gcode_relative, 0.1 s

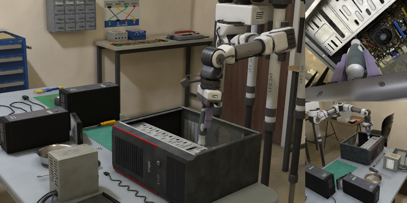R 738 305 237, 9 -2 -100, -49 -87 -3, 31. Base. Camera 1837 1256 731, -64 -71 -28, -75 67 1

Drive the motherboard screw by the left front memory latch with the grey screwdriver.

G91 G1 X-0.2 Y-0.8 Z0.3 A-0.8 B0.2 C12.7 S21.6
